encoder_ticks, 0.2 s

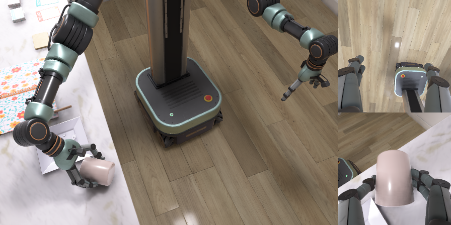R joints 30 51 39 78 -83 -2, 523 -587 789, 38 45 -81, 76 -64 0, 67, tips 0 -44 145, 12 41 146, -12 39 146. L joints 24 0 77 0 -101 90, 544 237 715, 0 0 -100, 0 -100 0, 126, tips 0 75 145, 12 -74 147, -12 -74 147. Torso joints 650. Camera 957 -555 1685, -48 25 -84, 47 88 0
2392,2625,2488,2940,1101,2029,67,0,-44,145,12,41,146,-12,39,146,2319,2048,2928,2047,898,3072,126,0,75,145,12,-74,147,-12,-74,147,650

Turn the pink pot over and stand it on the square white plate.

2376,2636,2532,2938,1092,2062,52,0,-19,141,12,18,143,-12,19,143,2319,2049,2929,2048,898,3072,126,0,75,145,12,-74,147,-12,-74,147,650
